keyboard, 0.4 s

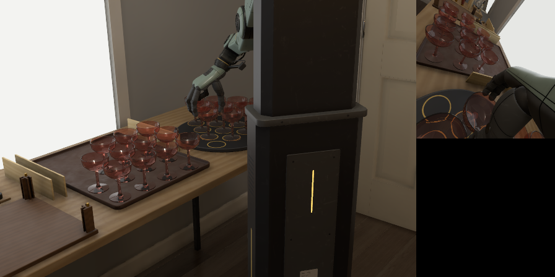R -22 606 1910, 0 100 0, -95 0 -31, 83, tips 19 3 149, 30 105 150, 8 105 150, -13 51 67. Camera 1509, -1 35 94, 100 3 0

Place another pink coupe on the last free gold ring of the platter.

> r7 x1 thumb 0 2 0
